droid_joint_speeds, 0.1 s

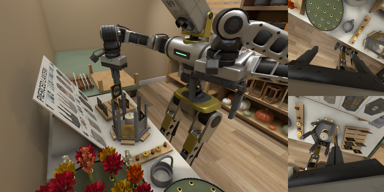R joints 104 19 -88 86 -74 101 -139, 439 -51 258, -7 -4 -100, 46 -89 0, 2. L joints 149 80 -119 120 -67 111 -126, 306 352 311, 0 1 -100, 22 -98 -1, 110. Torso joints 423. Base. Camera 654 588 546, -43 -76 -48, -87 49 0

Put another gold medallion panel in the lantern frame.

[-0.04, -0.02, -0.02, -0.04, -0.04, -0.03, -0.03, 1.00, 0.00, 0.00, 0.00, 0.00, 0.00, 0.00, 0.00, 0.00, 0.000, 0.000, 0.000, 0.00]
